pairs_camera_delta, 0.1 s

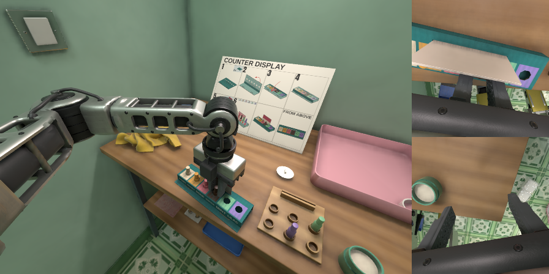R 406 177 222, -1 81 59, 98 11 -14, 76. L 27 132 423, 0 81 59, 76 38 -53, 19. Base. Camera 399, 0 -81 -59

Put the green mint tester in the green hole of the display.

R: position x=+0 y=+0 z=+0 rotation rx=+0.0 ry=+0.0 rz=-0.1 | L: position x=+0 y=-5 z=-4 grip=+6 | base forward=+0 left=+0 turn_left=+0.0
